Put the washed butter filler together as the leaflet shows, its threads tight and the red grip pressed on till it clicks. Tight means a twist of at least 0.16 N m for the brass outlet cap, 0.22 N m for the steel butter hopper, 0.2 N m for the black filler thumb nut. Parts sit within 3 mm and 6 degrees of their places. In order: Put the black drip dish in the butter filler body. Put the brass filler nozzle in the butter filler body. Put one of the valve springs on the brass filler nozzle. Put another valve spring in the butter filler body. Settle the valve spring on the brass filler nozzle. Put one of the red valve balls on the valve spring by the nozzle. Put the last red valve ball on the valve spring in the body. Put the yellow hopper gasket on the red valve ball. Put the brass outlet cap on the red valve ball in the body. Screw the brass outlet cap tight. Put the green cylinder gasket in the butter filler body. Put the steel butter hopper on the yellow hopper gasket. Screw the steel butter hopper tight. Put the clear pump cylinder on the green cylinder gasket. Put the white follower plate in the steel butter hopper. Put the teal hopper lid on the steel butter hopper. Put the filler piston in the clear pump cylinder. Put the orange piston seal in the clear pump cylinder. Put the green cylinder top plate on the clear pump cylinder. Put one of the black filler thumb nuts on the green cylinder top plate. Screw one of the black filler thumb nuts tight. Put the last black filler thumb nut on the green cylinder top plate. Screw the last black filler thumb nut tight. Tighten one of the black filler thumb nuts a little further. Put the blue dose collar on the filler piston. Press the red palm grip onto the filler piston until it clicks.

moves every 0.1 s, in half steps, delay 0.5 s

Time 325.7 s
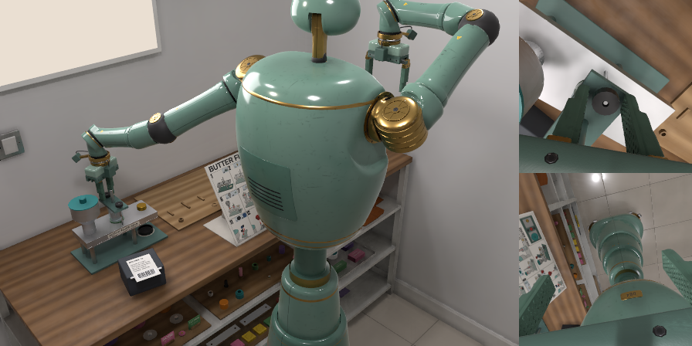C529 R589641626500600500569500427110e627585564 L360737632499600498532502595034e424662604

L500498500501380502500
L502500499500380500500
L502500499500398500500
L500500500500444500500
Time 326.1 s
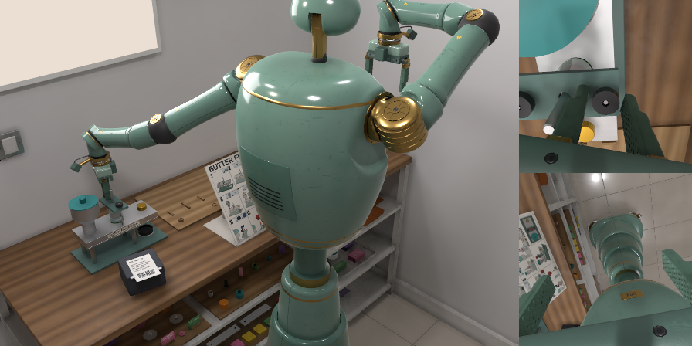C529 R589641626500600500569500427110e627585564 L360737632499600498438501579034e424662604

hold
L500498500500498500500
hold
hold
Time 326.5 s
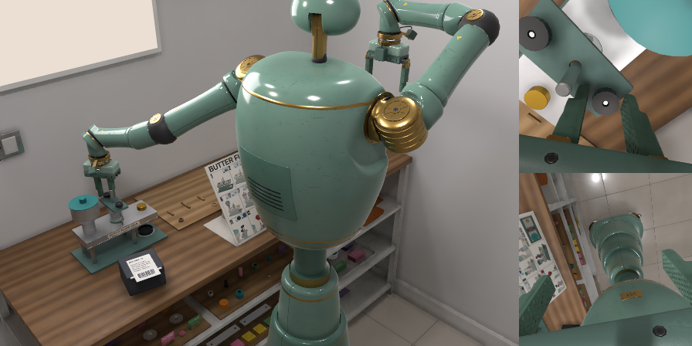C529 R589641626500600500569500427110e627585564 L360737632499600499400499503034e424662603

L500500500500502500483
hold
hold
hold
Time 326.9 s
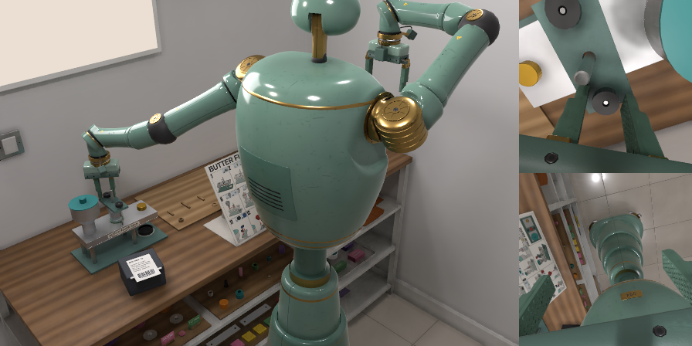C529 R589641626500600500569500427110e627585564 L360737632499600498401499488034e424662604

L500500500500518500500
L500500500500562500500
L500500500500600500500
L502500499500616500500
L502500499500620500500
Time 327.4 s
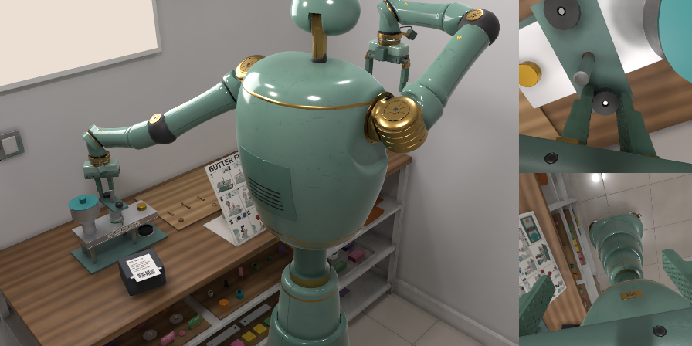C529 R589641626500600500569500427110e627585564 L360737632499600498401499488024e424662604

L502500499500620500500
L502500499500620500500
L502500499500620500500e502508504
L502500499499620498500
